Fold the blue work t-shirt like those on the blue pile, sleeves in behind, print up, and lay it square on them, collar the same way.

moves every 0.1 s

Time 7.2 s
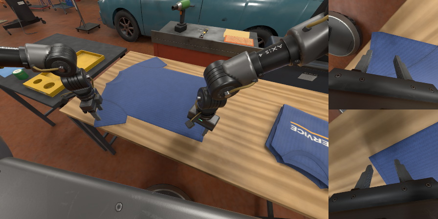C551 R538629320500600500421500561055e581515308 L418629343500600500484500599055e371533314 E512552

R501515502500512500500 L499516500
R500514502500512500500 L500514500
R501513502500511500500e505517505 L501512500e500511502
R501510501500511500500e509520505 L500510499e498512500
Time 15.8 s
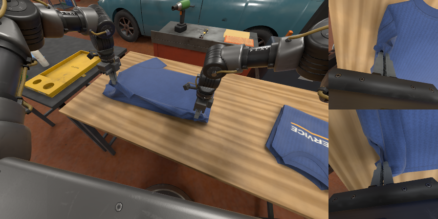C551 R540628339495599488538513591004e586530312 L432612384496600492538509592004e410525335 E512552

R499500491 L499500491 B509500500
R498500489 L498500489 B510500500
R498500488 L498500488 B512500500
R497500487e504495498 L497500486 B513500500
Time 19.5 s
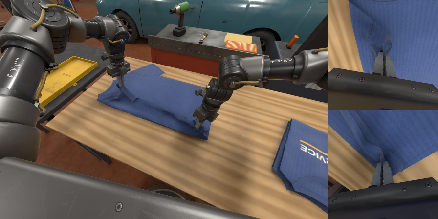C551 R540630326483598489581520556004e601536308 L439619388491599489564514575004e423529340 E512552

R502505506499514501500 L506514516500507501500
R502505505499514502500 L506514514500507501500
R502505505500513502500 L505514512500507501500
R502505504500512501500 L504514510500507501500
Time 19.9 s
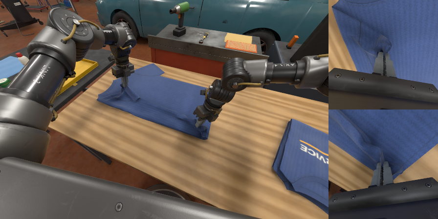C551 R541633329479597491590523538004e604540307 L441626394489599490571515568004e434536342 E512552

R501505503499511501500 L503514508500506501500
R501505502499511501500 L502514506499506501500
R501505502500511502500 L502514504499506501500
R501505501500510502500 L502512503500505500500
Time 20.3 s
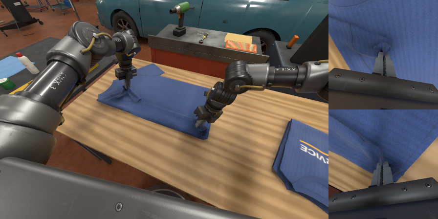C551 R541635330476597494594525523004e607543306 L443632396487599489577517562004e441543343 E512552

R501505500500509501500 L501511502500505500500
R500504500500508501500 L500510502500505501500e507514501
R499504500500507501500e502501499 L500510501500504501500e506514500
Re499498500
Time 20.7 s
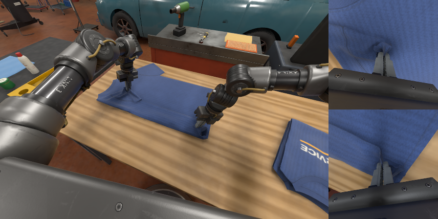C551 R541636330474597497596526513004e609545305 L443636397486598490580517557004e443548343 E512552

R500500500 L500502500
hold
R500500500500501500500
hold
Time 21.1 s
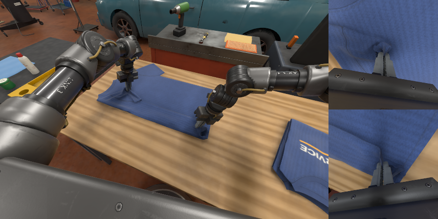C551 R541637330474597497596526512004e609545305 L443636397486598490580517557004e444549343 E512552

hold
hold
R502500500500500495510 L500501500502500497510
R504500500501500491512 L502500501504500493512e470494501
R503499501502500489500 L502500503505500492500
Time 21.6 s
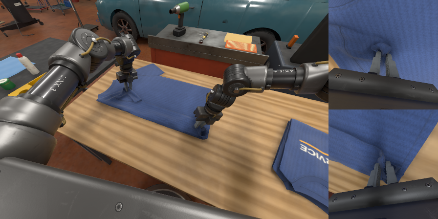C551 R542637330480598498597520512016e606543307 L443636397490599493581512558016e437547343 E512552

R503499501501500489508 L502500503505500492508
R504499500501500489500 L504499503506500492500
R505500500501500489508 L505498502506500492508
R504499500502500489500 L504499502505500492500
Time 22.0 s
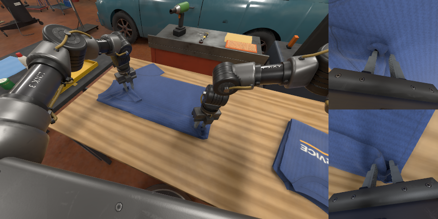C551 R544636330496600499599504513032e597539310 L445636399501600501582498558032e424545342 E512552

R504499501502500489508 L503500503505500492508
R504500501501500489500 L503500503506500492500
R504500501501500490500 L503499502505500493500
R502499500501500494500 L502499501503500495500
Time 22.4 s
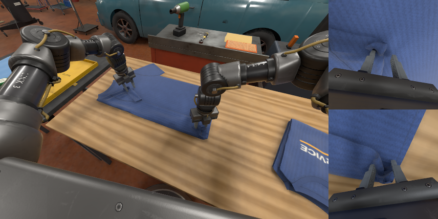C551 R546636331512599501599488512040e588537313 L446636400512599509581485557040e413545340 E512552

hold
hold
R501501500
hold
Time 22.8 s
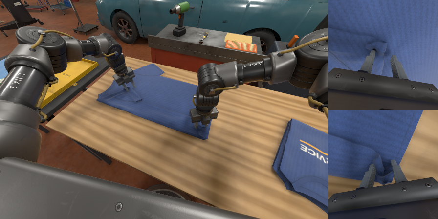C551 R546636331513599502598486512040e586537313 L446636400514598510580482557040e411545340 E512552

hold
R501501500 L500502500
R502503500 L502504501
R503504500 L503504501
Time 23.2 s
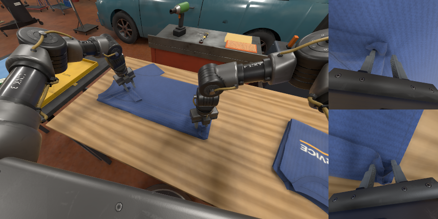C551 R546636331513599502598486512040e587537313 L447636400514598510580482557040e412546340 E512552

R503503500 L503502501
R504501500 L503501502
R506501500500500499500 L504501503
R508501500 L506501505
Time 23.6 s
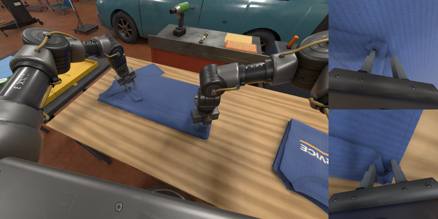C551 R548637331514599502598486512040e588538313 L448637401514598510580483557040e414546341 E512552

R510501501 L508501506501500499500
R511501501500500499500 L509501506
R512501500 L510500507
R513501500 L511501507
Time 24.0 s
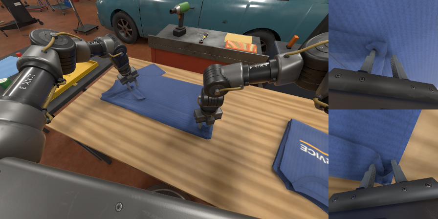C551 R552637331514599502598486512040e591537312 L451637403515598511580481557040e418547342 E512552

R514501500500500499500 L511501508
R515501500 L511500509501500499500
R514501501500500498500 L511500509
R513501501 L511501508
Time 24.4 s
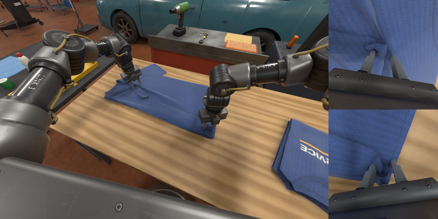C551 R557637331515599502598485512040e595537311 L456637407516598511580481557040e425548343 E512552

R513501501 L511501508
R513501502 L510501507
R511501503 L510501507501500499500
R509501503500500498500 L508501506
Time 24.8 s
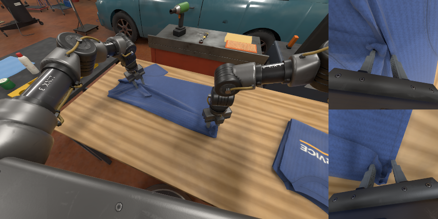C551 R562637332516599502598484512040e598537310 L460637410516598511580480557040e432550343 E512552

R507501503 L506500506
R506499504499499500500 L506498505502500498500
R506496505499500502503 L505496504503500497503
R505490507500500503500 L504490504503500496500
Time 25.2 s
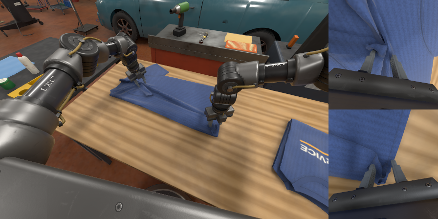C551 R564636334515599502598485512043e600536309 L463636411519597514579477556040e432550343 E512552

R503485507500500503500 L504485504503500496504
R503481508500500502500 L504480503503500496500
R503479508500500502500 L503479502503500496500
R503477509500500503500e504483494 L503478501503500496500
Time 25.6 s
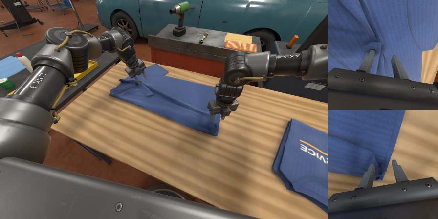C551 R566628337511599502599488513043e603531307 L464628413524595518578470555044e426546343 E512552

R503478509499500503503 L502478501502500496500
R502486506 L501486501
L501495500
hold
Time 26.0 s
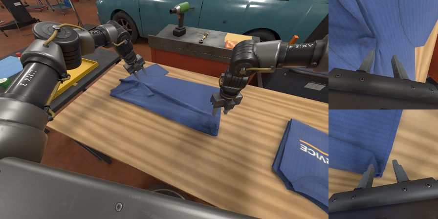C551 R567622340509600501599491513046e604527305 L465622413528594520577466555044e423543342 E512552

hold
hold
hold
R490501499500503501503 L493501489500506502505
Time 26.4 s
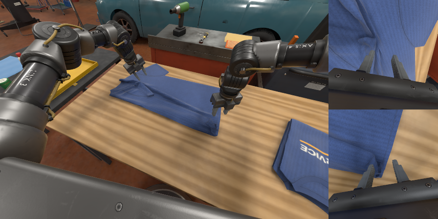C551 R567622340509600501599491513046e604527305 L465622413528594519577466555044e423543342 E512552

R481502498500506501506 L487503479500512504508
R477503496501507501500 L483503475500514505500
R476503496501508501510 L483502475500514504504
R479503497500508501500 L484503475499514505500
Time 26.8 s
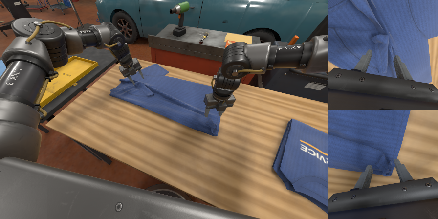C551 R558624338507600501600493502056e599529308 L459623403525596515588471539056e413540340 E512552

R481503498500507501503 L486504477499514505504
R481504498500507502500 L487503479499514505500e488490495
R481504497500508502503 L486504479499514505503e489490495
R482504497500508501500 L487503479499514505500
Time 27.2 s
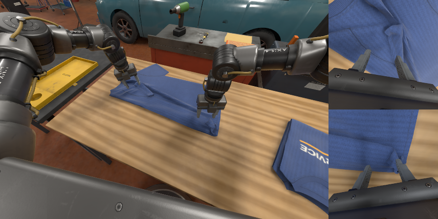C551 R549625338505600500599495491062e594532310 L453625394520598509596478520063e407536337 E512552

R484504497501507501504 L488504481499513505504
R485504498501507501500 L489504483499513505500
R486504498500507501504e489499503 L490504484499514505503
R487504498500507501500e491497502 L491505485499514505500
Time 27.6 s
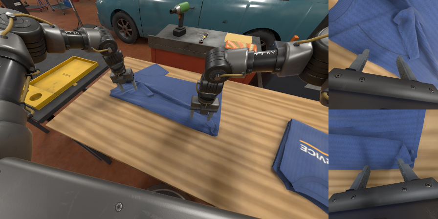C551 R543627337504600500598496480070e589533312 L448627386514599505599486500070e404534336 E512552

R488504498500508502503 L492505487500514505504e496503499
R490505498500508502500 L492504489500514505500
R491505499500507501503 L494505490499514505503
R493505499500507501500 L495505492499514505500
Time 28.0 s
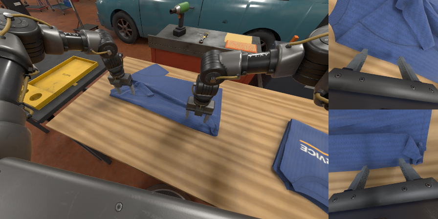C551 R538629336502600500595498469076e587535313 L445629381508600502598493479077e404534336 E512552

R495505499500508501504 L496505493499514505504
R497505499501508501500 L497505495499513505500e507503503
R498506500501507501500 L499505497500512504500e505506503
R499506500500504501500 L500505499500508503500e502508502
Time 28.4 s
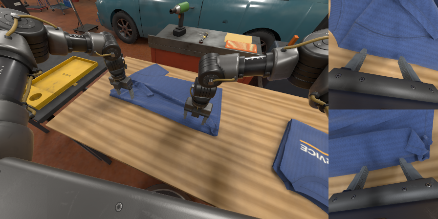C551 R536631336500600500591500459080e587537313 L443631379501600500592499460081e406535337 E512552

R499505500 L500506499e502508502
R500506500 L500506500e500507501
R500506500 L500506500
R500507499 L500506500
